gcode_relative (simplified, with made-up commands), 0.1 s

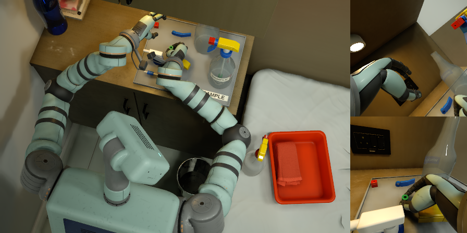R 708 8 804, 45 49 -75, 80 -59 9, 5, tips 13 27 104, 13 51 105, 6 38 53. L 674 38 991, 55 -31 -78, -76 20 -62, 44, tips 12 -11 105, 17 -68 105, 3 -68 105. Base. Camera 0 -189 2150, 33 8 -94, 26 -97 0

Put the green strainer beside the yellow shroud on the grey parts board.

T1 G91 G1 X-1.7 Y-0.7 Z2.6 A0.0 B0.0 C0.0 S7.0
T1 M100 (thumb) -0.2 -2.1 0.0
T1 M100 (index) -0.2 2.0 0.0
T2 G91 G1 X1.1 Y20.5 Z0.8 A-1.0 B-1.3 C2.5 S44.7
